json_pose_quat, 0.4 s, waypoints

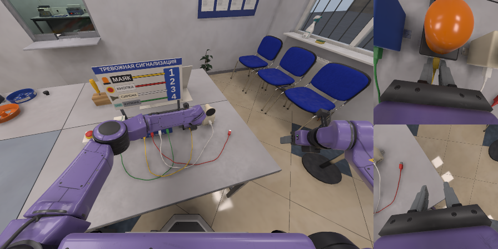R 424 -436 1013, 49 -7 -87, -15 -99 0, 40. L 625 -17 873, 43 12 -90, 27 -96 1, 20. Base. Head 0 49. Camera 129 0 1457, 66 0 -75, 0 -100 0
{"right": {"position": [0.424, -0.436, 1.013], "rotation": [0.018, 0.964, -0.072, 0.257], "gripper": 0.040}, "left": {"position": [0.625, -0.017, 0.873], "rotation": [0.029, -0.965, -0.134, -0.225], "gripper": 0.020}, "base": [0.000, 0.000, 0.000], "head": [0.000, 0.851]}

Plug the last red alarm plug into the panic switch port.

{"right": {"position": [0.425, -0.433, 1.012]}, "left": {"position": [0.622, -0.018, 0.877], "gripper": 0.032}, "head": [0.001, 0.850]}
